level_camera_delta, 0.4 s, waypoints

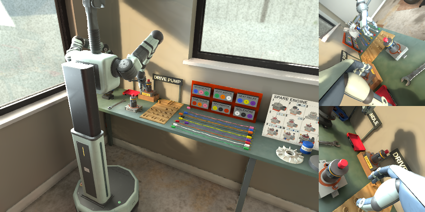R -125 672 1561, 0 100 1, 14 -1 99, 48, tips 12 9 105, 20 70 106, 5 70 105, -8 34 55. L -339 626 1801, 0 100 1, -91 0 42, 81, tips 13 10 103, 18 -89 104, 3 -89 105, -11 -90 102. Base. Camera 1638, 1 46 89, 100 -2 0

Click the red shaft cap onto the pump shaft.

R514500492499499500501t500500500i500500500m500500500r500500500 L499500500 B500500500
